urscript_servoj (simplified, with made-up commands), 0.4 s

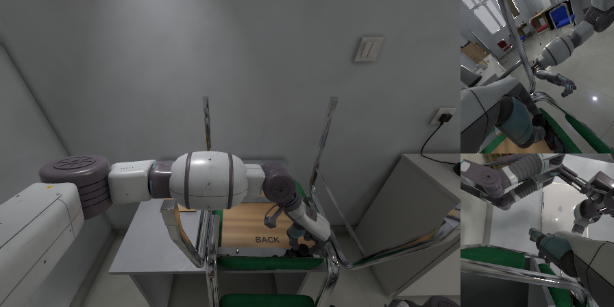R joints 10 22 23 97 111 -100 -154, 441 -319 696, 62 69 -37, -61 72 33, 0, tips 83 118 98, 33 101 130, 7 105 137. L joints 102 18 -93 103 88 -51 -25, 533 -220 839, 0 0 -100, 27 96 0, 11, tips 21 -36 153, 23 -81 154, 9 -55 87. Torso joints 432. Base. Head 0 35. Camera 226 0 1402, 81 0 -58, 0 -100 0
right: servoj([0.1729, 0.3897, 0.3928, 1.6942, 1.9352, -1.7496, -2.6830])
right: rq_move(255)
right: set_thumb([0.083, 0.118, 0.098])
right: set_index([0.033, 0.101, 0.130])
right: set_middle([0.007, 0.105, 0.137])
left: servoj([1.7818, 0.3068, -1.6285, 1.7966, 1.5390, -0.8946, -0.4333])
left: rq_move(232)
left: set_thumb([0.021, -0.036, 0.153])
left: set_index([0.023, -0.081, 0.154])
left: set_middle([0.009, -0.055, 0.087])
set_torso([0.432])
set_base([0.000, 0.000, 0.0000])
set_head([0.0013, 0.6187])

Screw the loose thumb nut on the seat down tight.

right: set_thumb([0.084, 0.118, 0.099])
left: servoj([1.7814, 0.3064, -1.6289, 1.7951, 1.5388, -0.8946, -0.4338])
left: rq_move(255)
left: set_thumb([0.015, -0.056, 0.149])
left: set_index([0.031, -0.062, 0.149])
